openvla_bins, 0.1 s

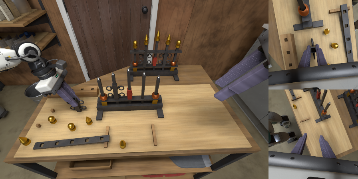R 238 -2 337, -30 54 78, 46 -64 62, 47. L -270 56 568, 26 67 70, 4 71 -70, 19. Base. Head -3 46. Camera 532, 0 -70 -72

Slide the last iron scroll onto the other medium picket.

128 128 128 128 128 128 94 128 122 121 128 128 128 2 128 128 128 128 128
